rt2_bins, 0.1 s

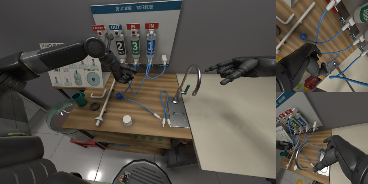R 525 -157 244, -28 81 -52, 95 15 -28, 72, tips 15 -12 123, 15 106 124, 6 44 74, -10 40 66, -21 39 60. L 524 167 176, 20 -88 -44, -15 -47 87, 14, tips 18 -26 107, 17 -68 108, 6 -43 74, -10 -40 66, -21 -39 59. Base. Head 18 39. Camera 175 26 482, 61 24 -75, 30 -95 -6

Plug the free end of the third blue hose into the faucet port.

0 128 128 128 128 128 128 65 128 128 128 128 128 128 128 128 128 128 128 128 128 128 128 123 121 124 136 118 110 217 128 128 128 128 128 128 128 128 128 128 128 128 128 128 128 128 128 128 128 128
